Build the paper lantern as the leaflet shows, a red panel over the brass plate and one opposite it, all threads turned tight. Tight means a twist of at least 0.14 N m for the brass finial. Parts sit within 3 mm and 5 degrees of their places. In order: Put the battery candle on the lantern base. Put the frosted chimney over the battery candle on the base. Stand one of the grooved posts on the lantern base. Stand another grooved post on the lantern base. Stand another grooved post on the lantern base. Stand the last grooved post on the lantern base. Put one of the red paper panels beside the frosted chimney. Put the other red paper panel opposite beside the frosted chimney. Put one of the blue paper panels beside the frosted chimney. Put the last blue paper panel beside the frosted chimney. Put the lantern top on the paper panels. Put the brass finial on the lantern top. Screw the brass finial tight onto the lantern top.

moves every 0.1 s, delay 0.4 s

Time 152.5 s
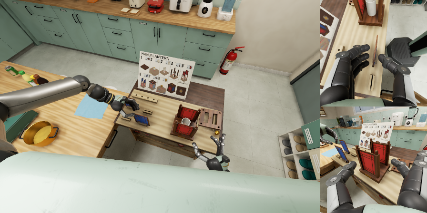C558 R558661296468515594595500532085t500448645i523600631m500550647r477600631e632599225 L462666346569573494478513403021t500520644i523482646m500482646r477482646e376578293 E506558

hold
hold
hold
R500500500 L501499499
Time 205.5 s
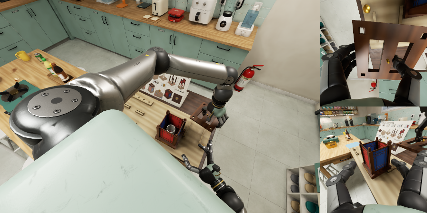C555 R541663293451515586587501549085t500448645i523600631m500550647r477600631e611608178 L577658342515599500433510573082t500553645i523453646m500453646r477453646e496570354 E542555

L444472492505533506500e463461505
L442477489503530507500e464465502
L441482485501527507500e465466498
L441492482499524507500e466478498
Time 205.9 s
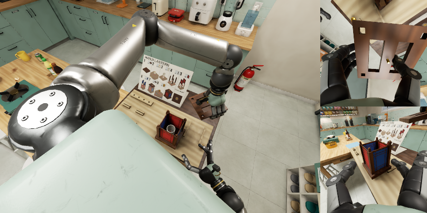C555 R541663293451515586587501549085t500448645i523600631m500550647r477600631e611608178 L566636344516599506474498597082t500553645i523453646m500453646r477453646e487546360 E542555

L443502479498522507500e469493500
L450515480497519506500
L459527483497514505500
L473541488498509504500
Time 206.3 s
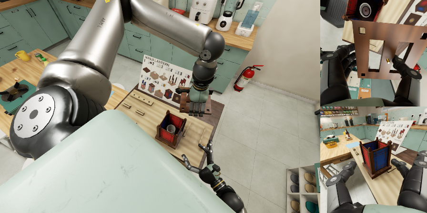C555 R542663293451515586587501549085t500448645i523600631m500550647r477600631e611608178 L542626340510599506519492598082t500553645i523453646m500453646r477453646e470530361 E542555

L487549493499505502500
L494549496
L498542498
L499529499
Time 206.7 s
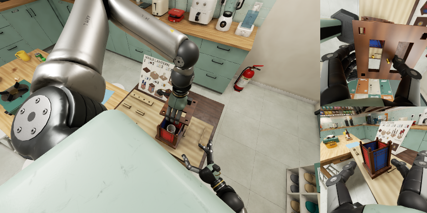C555 R542663293451515586587501549085t500448645i523600631m500550647r477600631e611608179 L520632332502600501546498589082t500553645i523453646m500453646r477453646e459531362 E542555

L499516499
L499506499
L499501499
hold
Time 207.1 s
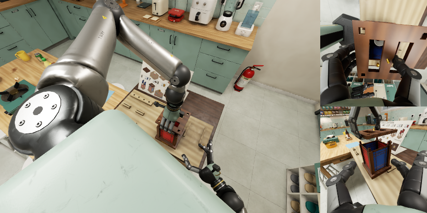C555 R542663293451515586587501549085t500448645i523600631m500550647r477600631e611608178 L516653330500600499550501587082t500553645i523453646m500453646r477453646e462545364 E542555

hold
hold
hold
L500499498
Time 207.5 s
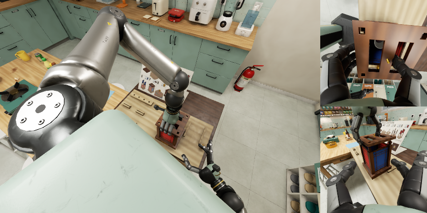C555 R542663293451515586587501549085t500448645i523600631m500550647r477600631e611608178 L516658330501600499550500587082t500553645i523453646m500453646r477453646e463548364 E542555

L501499498
hold
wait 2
L498500499501500500500
L497501499
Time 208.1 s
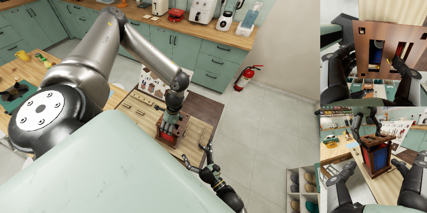C555 R542663293451515586587501549085t500448645i523600631m500550647r477600631e611608178 L516658330501600499550500587082t500553645i523453646m500453646r477453646e463548364 E542555

L497502499501500501500
L497502499
hold
hold
hold
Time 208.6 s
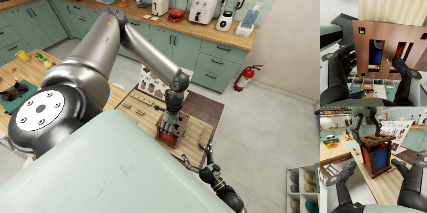C555 R542663293451515586587501549085t500448645i523600631m500550647r477600631e611608178 L516658330501600500550500587082t500553645i523453646m500453646r477453646e463548364 E542555

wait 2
L499501499500501500500
L498503498
L498504498
L499504499
L500505499
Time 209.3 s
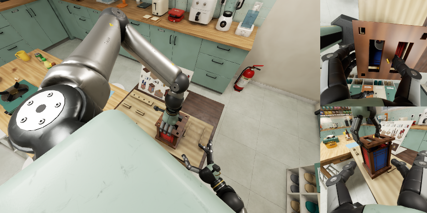C555 R542663293451515586587501549085t500448645i523600631m500550647r477600631e611608178 L515659330500600500550500587082t500553645i523453646m500453646r477453646e464548364 E542555

L500505499
L499504499
L499504500
L499504499
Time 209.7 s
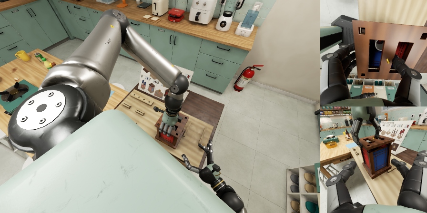C555 R542663293451515586587501549085t500448645i523600631m500550647r477600631e611608178 L515661330499600500550500586082t500553645i523453646m500453646r477453646e464550364 E542555

L500504499
L500502499
hold
hold
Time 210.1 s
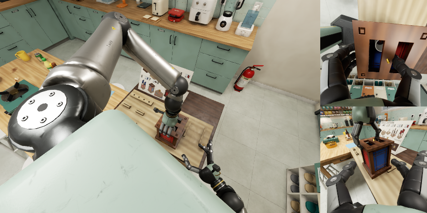C555 R542663293451515586587501549085t500448645i523600631m500550647r477600631e611608178 L515663330499600500551500586082t500553645i523453646m500453646r477453646e464551364 E542555

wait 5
Lt500483500i500509500m500508500r500509500
Lt500496500i500502500m500502500r500502500
Lt500501500i500499500m500499500r500499500
hold
L499495499t500501500i500499500m500499500r500499500
L499490499i500499500m500499500r500499500
L500483499t500503500i500496500m500496500r500496500
L500478499t500506500i500493500m500493500r500493500
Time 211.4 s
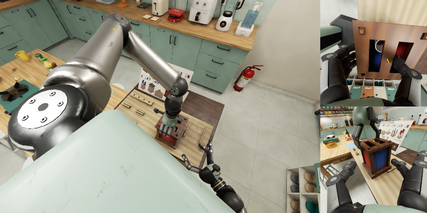C555 R542663293451515586587501549085t500448645i523600631m500550647r477600631e611608178 L515665330500600500550500586085t500554645i523452646m500452646r477452646e465552364 E542555

L499475499i500491500m500491500r500491500
L499476500t500503500i500494500r500494500
L500481500
L499488499m500499500
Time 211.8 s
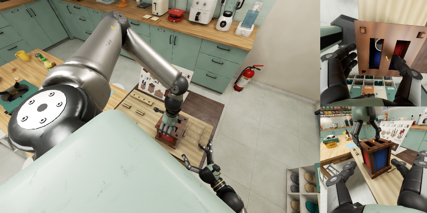C555 R542663293451515586587501549085t500448645i523600631m500550647r477600631e611608178 L515661329500600500551500586088t500556645i523450646m500450646r477450646e464550364 E542555

L499494499
hold
hold
hold
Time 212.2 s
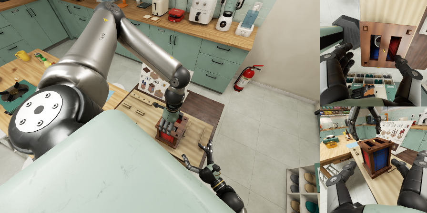C555 R542663293451515586587501549085t500448645i523600631m500550647r477600631e611608179 L515651330500600501550500586100t500560645i523443647m500442646r477443647e461545364 E542555

hold
hold
hold
L499500499
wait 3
Li500499500m500499500r500497500
Lt500505501i500495501m500495501r500485498
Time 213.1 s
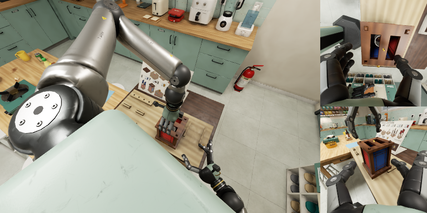C555 R542663293451515586587501549085t500448645i523600631m500550647r477600631e611608179 L515650330500600500551500586100t500560645i523443647m500442646r477443647e461544364 E542555

Lt500508502i500489501m500490501r500469492
Lt500512501m500491501r500467489
Lt500512500i500489500m500490500r500471486
Lt500508499i500493499m500493499r500483489
Lr500490492
Lr500495496
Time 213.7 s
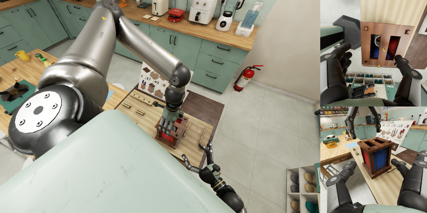C555 R542663293451515586587501549085t500448645i523600631m500550647r477600631e611608179 L515650330500600500551500586110t500564645i523437647m500437647r477429645e461544364 E542555

Lm500499500
R502499495 L502497500500498500500t500497499i500503500m500504500
R506499488 L507493501501494500500t500494500i500507500m500508500
R513499477 L514489503502487499500t500491500i500510500m500511500
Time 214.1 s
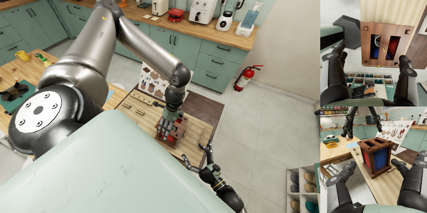C555 R542663293451515586587501549085t500448645i523600631m500550647r477600631e611608179 L515650330500600500551500586126t500575646i523427647m500427647r477400631e461544364 E542555

R521499464 L522484505502480499500t500490500i500511500m500510500e517489498
R526499456 L528485506502475499500t500490500i500511500m500510500e523489497
R527499454500499499500 L532491506503472498500t500492500i500511500m500511500
R523500462 L534500504503471498500t500494500i500511500m500512500
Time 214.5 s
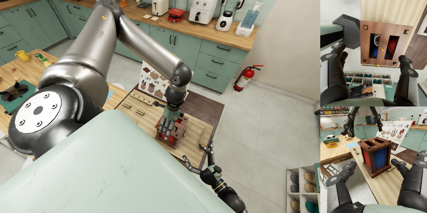C555 R543663290451515586587501549085t500448645i523600631m500550647r477600631e612606176 L516649330500600501547499588124t500572645i523430647m500430647r477397629e462543364 E542555

R516500473 L534508502502469498500t500494499i500511500m500512500
R508500484 L534514500501468497500t500493499i500511500m500511500
R502499494 L532516498500469497500t500492499i500511500m500511500
L531517494500468497500t500492500i500511500m500512500e532516491
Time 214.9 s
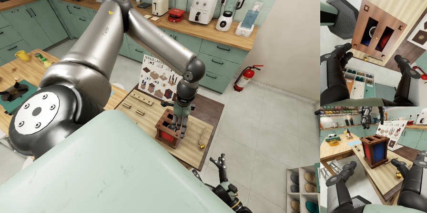C555 R554662273451516586587501549085t500448645i523600631m500550647r477600631e615595164 L528643333501600504513496599100t500561646i523443647m500443647r477397629e471540363 E542555

L530518491500469497500t500491500i500512500m500512500e531515490
L530521488499468497500t500490500i500512500m500512500
L528522486499468497500t500490500i500511500m500506500
L524523485499469497500t500490500i500505500m500505500
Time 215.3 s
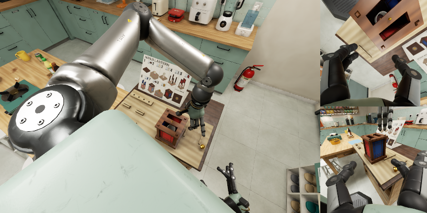C555 R558662265451516586587501550085t500448645i523600631m500550647r477600631e615590159 L543649333501600506465495594080t500554645i523456647m500457647r477397629e485545361 E542555

L522525484498470498500t500490500i500504500m500504500
L519527484498473498500t500489500
L516531483498475499500t500492500i500501500m500501500
L512533484498478499500t500495499i500506499m500506499r500502501
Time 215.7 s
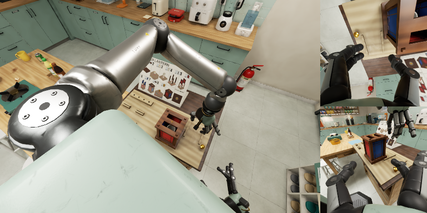C555 R558663265451516586587501550085t500448645i523600631m500550647r477600631e615590159 L557658329501600506426497567057t500545645i523469647m500469647r477397629e498554356 E542555

L510535485498480499500t500499500i500501500m500501500r500500499
L508535487498483500500t500497500r500499499e512525483
L506535490499487500500t500495499i500502499m500502499r500499500e511523483
L504531493500492499500t500489497i500507498m500507498r500502502e507520486
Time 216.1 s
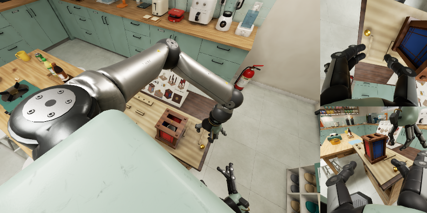C555 R558663265451516586587501550085t500448645i523600631m500550647r477600631e615590159 L566670322501600503405500530043t500534645i523473647m500473647r477397629e507566349 E542555

L500523497500496499500t500498500i500499500m500499500r500500501
L499512499t500500501
L498505500
hold
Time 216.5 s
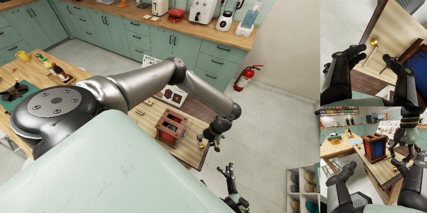C555 R558662266451516586587501550085t500448645i523600631m500550647r477600631e615590159 L571686316500600500400500504038t500531645i523475647m500475646r477397629e512578342 E542555

hold
hold
hold
hold
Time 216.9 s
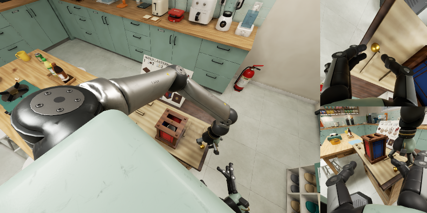C555 R558662266451516586587501550085t500448645i523600631m500550647r477600631e615590159 L571693315501600500400501501035t500528645i523475646m500475646r477398629e512582339 E542555

hold
L498498501
hold
L499499500
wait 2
Le505493499
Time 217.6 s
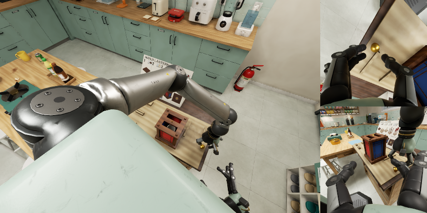C555 R558662266451516586587501550085t500448645i523600631m500550647r477600631e615590159 L571693316501600500400501501036t500528645i523474647m500474646r477398629e512582340 E542555

Le511485498
Le513481497
Le513481496
hold
hold
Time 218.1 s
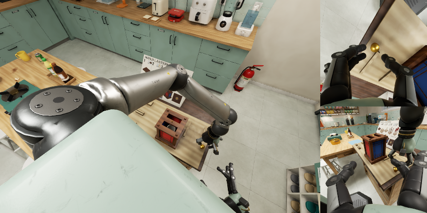C555 R558662266451516586587501550085t500448645i523600631m500550647r477600631e615590159 L571693316501600500400501501036t500528645i523474647m500474646r477398629e513581340 E542555

hold
L498505500e504502496
L498511500499499500500
L499517499
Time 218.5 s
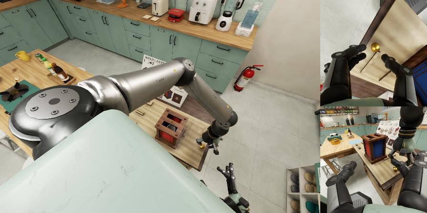C555 R558663266451516586587501550085t500448645i523600631m500550647r477600631e614590160 L571693316501600500400501501036t500528645i523474647m500474646r477398629e517574339 E542555

L499522500
L498521499500500500500e499521491
L498514500e497518494
L498507501
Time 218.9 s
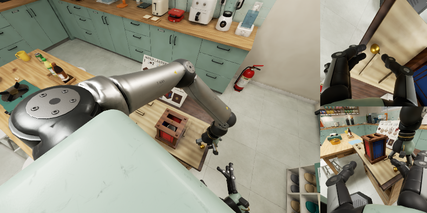C555 R558662266451516586587501550085t500448645i523600631m500550647r477600631e615590159 L571696316501600499400501500036t500528645i523474647m500474646r477398629e518575338 E542555

hold
hold
L499499499
hold
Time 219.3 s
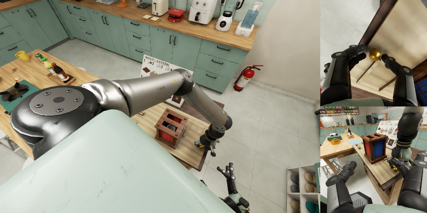C555 R558662266451516586587501550085t500448645i523600631m500550647r477600631e615590159 L571704316500600499400500500036t500528645i523474647m500474646r477398629e517583335 E542555

hold
Lt500496500i500503500m500503500
Lt500495500i500505500m500505500
Lt500495500
Lt500495500i500505500m500505500
Lt500500499i500505500m500505500
Lt500501500i500505500
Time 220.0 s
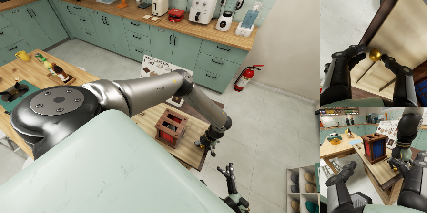C555 R558662266451516586587501550085t500448645i523600631m500550647r477600631e615590159 L571704316500600499400500500034t500527645i523475647m500475646r477398629e517583334 E542555

Li500505500m500505500
Li500505500m500499500
Li500505500m500499500
Li500505500
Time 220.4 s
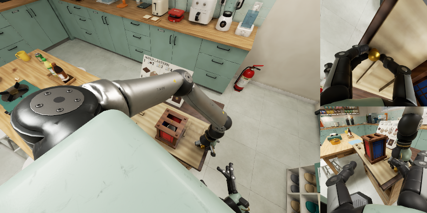C555 R558662266451516586587501550085t500448645i523600631m500550647r477600631e615590159 L571704316500600499400500500025t500523645i523481647m500481647r477398629e517583335 E542555

Li500505500
Li500505500
Li500505500
Lt500498499i500501499m500502499
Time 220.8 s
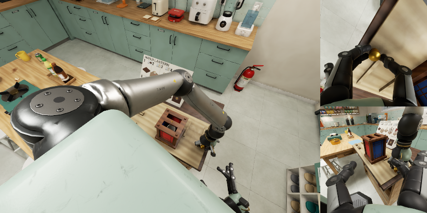C555 R558662266451516586587501550085t500448645i523600631m500550647r477600631e615590159 L571704316500600499400500500026t500525645i523486647m500481647r477398629e517583335 E542555

Lt500494498i500503498m500504499r500503502
Lt500493498i500503498m500505499r500506505
L498496500i500504498r500506505
L499491500t500494498i500505498m500505498r500506505
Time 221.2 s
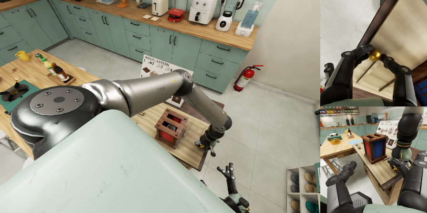C555 R558662266451516586587501550085t500448645i523600631m500550647r477600631e615590159 L571704316500600499400500500026t500525645i523491647m500481647r477398629e517583335 E542555

L499483501t500493498i500506498m500506498r500506505
L497474501500499500500m500507498r500507505
L492467505500497500500t500492498i500506498m500507498r500507504
L486461511501494500500t500490497i500507497m500508497r500507504
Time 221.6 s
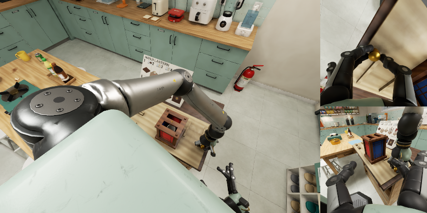C555 R558662266451516586587501550085t500448645i523600631m500550647r477600631e615590159 L571703315500600499400500500023t500522644i523491646m500482647r477403634e517583335 E542555

L478458517501491501500t500489497m500509497r500507504e480472525
L472454521500489501500t500489496i500508496r500507504e475469527
L470450521500488501500t500488496m500510496r500507504e469469527
L469449519501487501500r500506503e467468524
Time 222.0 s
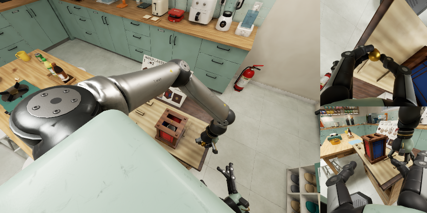C555 R558662266451515586587501550085t500448645i523600631m500550647r477600631e614590159 L569692317501600500400501497022t500522644i523492646m500483646r477411639e514577340 E542555

L469449518501487501500e465468521
L467452517500487501500e463472518
L462458516499484501500e458476517
Re500500500 L455466517499481500500e451481514
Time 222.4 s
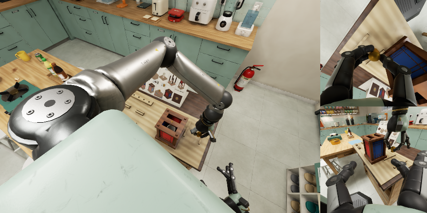C555 R558663265451516586587501550085t500448645i523600631m500550647r477600631e615590159 L557671325500600501402500480021t500522644i523492646m500483646r477419644e503564352 E542555

L449475516500479500500
L447485512499478500500
L454495508499481499500
L466504504499486499500
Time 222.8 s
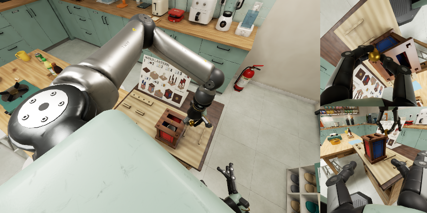C555 R558662265451516586587501550085t500448645i523600631m500550647r477600631e615590159 L542652333500600501409500458021t500522644i523492646m500483646r477421645e485551361 E542555

L480510501499491500500
L491512500
L498509500
hold
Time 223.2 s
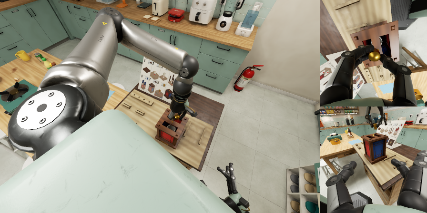C555 R559662265451516586587501550085t500448645i523600631m500550647r477600631e615590159 L522647338501600500425501433021t500522644i523492646m500483646r477421645e461549364 E542555

Li500507497m500511496r500501500
hold
hold
L499500500
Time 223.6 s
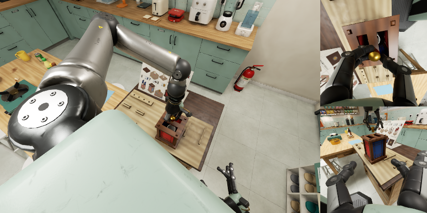C555 R558662266451516586587501550085t500448645i523600631m500550647r477600631e615590159 L518652338501600499429500429021t500522644i523492646m500483646r477421645e456552364 E542555

L499503500
L499504500
L499504499
L499504499
